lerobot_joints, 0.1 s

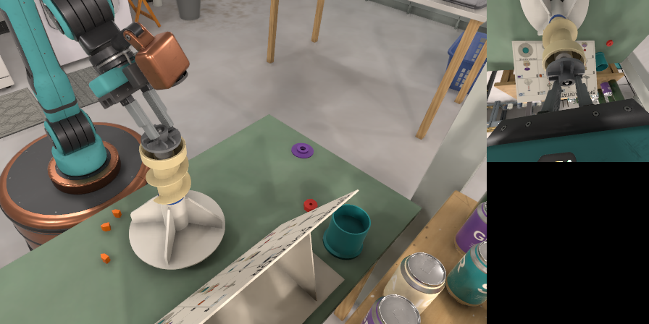R joints 16 -6 102 13 51 -22, 702 -145 337, 57 1 -82, -2 100 0, 27. Base. Camera 1092 -475 724, -39 61 -69, 84 55 2
{"j1.pos": 16.1, "j2.pos": -6.0, "j3.pos": 102.2, "j4.pos": 12.7, "j5.pos": 50.8, "j6.pos": -22.4, "grip.pos": 25, "forward.pos": 0.0, "left.pos": 0.0, "turn_left.pos": 0.0}

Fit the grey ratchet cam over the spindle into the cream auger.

{"j1.pos": 16.0, "j2.pos": -6.0, "j3.pos": 102.9, "j4.pos": 12.8, "j5.pos": 50.0, "j6.pos": -22.5, "grip.pos": 22, "forward.pos": 0.0, "left.pos": 0.0, "turn_left.pos": 0.0}
